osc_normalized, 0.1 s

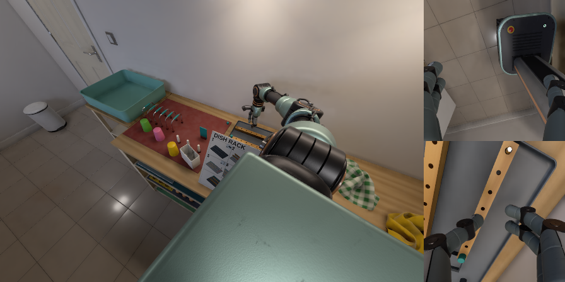R 337 -738 950, -1 0 -100, 63 -78 -1, 27, tips 0 -23 145, 12 22 147, -12 22 146. L 150 259 867, -6 -4 -100, -15 -99 5, 126, tips 0 75 145, 12 -74 147, -12 -74 147. Base. Head -50 51. Camera 113 -59 1601, 39 -48 -78, -77 -64 1

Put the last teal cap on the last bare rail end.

[-0.021, 0.000, 0.005, 0.000, -0.005, 0.000, 0.57, 0.000, 0.000, 0.000, 0.000, 0.000, 0.000, 0.000, 0.000, 0.000, -0.017, -0.002, 0.003, 0.001, -0.005, 0.000, -1.00, 0.000, 0.000, 0.000, 0.000, 0.000, 0.000, 0.000, 0.000, 0.000, 0.045, 0.001, 0.007, 0.000, 0.000]
